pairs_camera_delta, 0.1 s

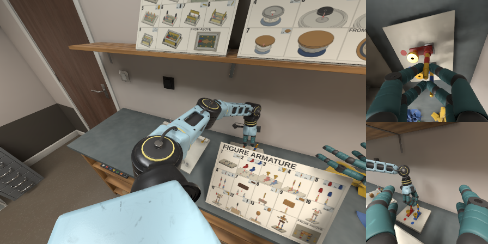R 512 95 388, -10 -55 83, 100 -6 8, 112, tips 19 -66 131, 19 66 131, -19 66 131, -19 -66 131. L 389 128 717, 20 87 45, 53 -49 70, 5, tips 18 9 131, 19 -12 132, -19 -6 130, -19 5 130. Base. Head 72 38. Camera 655, 0 -78 -62

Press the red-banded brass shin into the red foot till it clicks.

R: position x=+0 y=+0 z=+0 thumb thumb_x=+0 thumb_y=+0 thumb_z=+0 index index_x=+0 index_y=+0 index_z=+0 middle middle_x=+0 middle_y=+0 middle_z=+0 ring ring_x=+0 ring_y=+0 ring_z=+0 | L: position x=+0 y=+0 z=+0 rotation rx=+0.0 ry=+0.0 rz=+0.0 grip=-5 thumb thumb_x=+0 thumb_y=-12 thumb_z=-5 index index_x=+0 index_y=+20 index_z=-10 middle middle_x=+0 middle_y=+14 middle_z=-7 ring ring_x=+0 ring_y=-14 ring_z=-7 | base forward=+0 left=+0 turn_left=+0.0
